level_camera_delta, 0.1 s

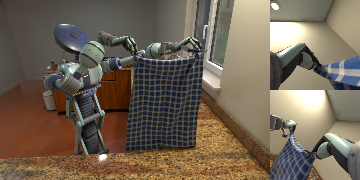R -4 169 901, 57 73 -38, 61 -69 -39, 0, tips 16 39 126, 20 52 126, 8 50 127, -12 47 121. L 340 173 914, 70 44 -57, -34 90 28, 0, tips 14 -40 125, 23 -51 126, 4 -49 125, -13 -47 122. Camera 771, -1 39 92, 100 3 0

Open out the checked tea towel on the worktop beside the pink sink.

R506512534502497503500t503538481i499480490m497488493r500500500 L506511535504496506501t505464482i496522489m501509495r500499500
